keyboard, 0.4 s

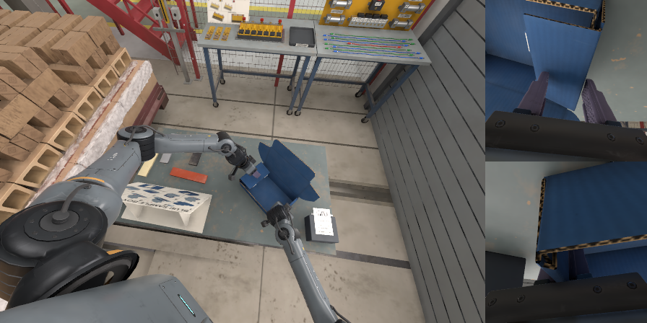R 213 867 188, 37 88 30, -64 1 77, 13. L 60 804 370, 44 90 5, -55 23 80, 50. Base. Head 41 62. Camera 893, 0 88 47, 100 0 0

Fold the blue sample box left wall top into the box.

R> x6 L> d3 f18 s3 i7 q3 j3 x1
